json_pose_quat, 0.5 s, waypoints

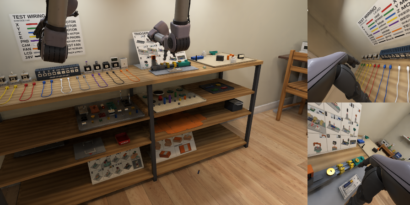R 479 -383 960, 0 0 -100, 40 -92 0, 71, tips 15 -12 123, 26 105 125, 5 43 74, -11 40 66, -27 38 60. L 472 334 1141, 12 23 -97, -62 -74 -25, 96, tips 15 12 123, 26 -105 124, 5 -106 125, -16 -106 122, -40 -102 103. Base. Camera -793 285 1236, 85 -35 -39, -40 -92 -5
{"right": {"position": [0.479, -0.383, 0.960], "rotation": [0.001, 0.979, 0.205, 0.002], "gripper": 0.071, "thumb": [0.015, -0.012, 0.123], "index": [0.026, 0.105, 0.125], "middle": [0.005, 0.043, 0.074], "ring": [-0.011, 0.040, 0.066], "little": [-0.027, 0.038, 0.060]}, "left": {"position": [0.472, 0.334, 1.141], "rotation": [0.128, -0.933, 0.336, -0.017], "gripper": 0.096, "thumb": [0.015, 0.012, 0.123], "index": [0.026, -0.105, 0.124], "middle": [0.005, -0.106, 0.125], "ring": [-0.016, -0.106, 0.122], "little": [-0.040, -0.102, 0.103]}, "base": [0.000, 0.000, 0.000]}

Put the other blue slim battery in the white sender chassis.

{"right": {"position": [0.452, -0.379, 0.954], "rotation": [0.001, 0.958, 0.285, 0.002], "gripper": 0.050, "thumb": [0.015, 0.005, 0.122], "index": [0.025, 0.093, 0.126], "middle": [0.005, 0.044, 0.074], "ring": [-0.012, 0.040, 0.066], "little": [-0.027, 0.037, 0.059]}}
